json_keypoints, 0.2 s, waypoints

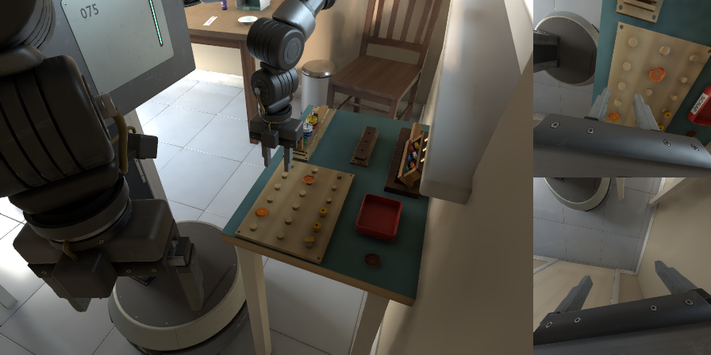R 480 -370 273, 0 0 -100, 88 47 0, 110. L 399 95 77, 0 0 -100, 100 7 0, 41. Camera 696 -455 588, -39 64 -66, 88 48 -5
{"right": {"points": [480.3, -369.9, 392.9, 422.9, -400.1, 272.9, 537.9, -339.5, 273.0]}, "left": {"points": [398.7, 95.0, 197.0, 428.9, 97.3, 76.9, 368.2, 93.0, 77.0]}}

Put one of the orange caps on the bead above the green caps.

{"right": {"points": [480.1, -370.1, 392.5, 422.6, -400.3, 272.5, 537.6, -339.7, 272.5]}, "left": {"points": [405.4, 8.1, 177.0, 436.2, 10.1, 57.1, 375.5, 6.1, 56.8]}}
